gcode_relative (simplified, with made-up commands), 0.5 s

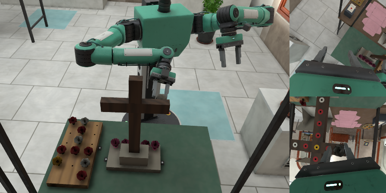R 638 -234 1188, 80 -41 -44, 32 91 -26, 43. L 633 100 1302, 50 4 -87, 9 -100 0, 72. Base. Camera 1352 -564 1845, -72 26 -65, 31 95 4

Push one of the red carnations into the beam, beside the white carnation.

T1 G91 G1 X-64.8 Y-70.3 Z-67.0 A6.6 B17.0 C1.1 S54.5
T2 G91 G1 X0.1 Y-0.7 Z0.0
M100 (base) -0.3 0.1 0.0
